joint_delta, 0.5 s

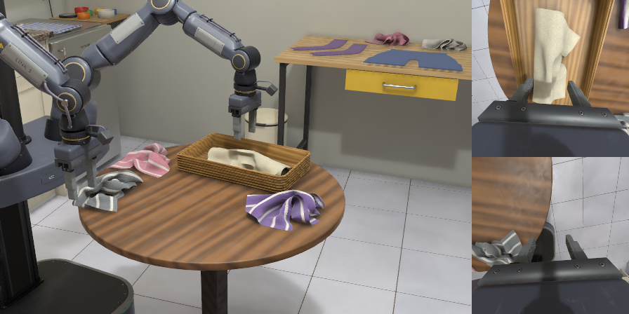R joints -9 22 -4 115 -26 47 20, 399 -200 132, 0 0 -100, 5 -100 0, 62. L joints 24 43 20 73 -36 66 -1, 558 343 118, 0 -1 -100, -12 -99 1, 71. Torso joints 438. Camera 1275 -1134 731, -42 82 -39, 89 45 0

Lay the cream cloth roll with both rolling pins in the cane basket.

L529536495500503461469507
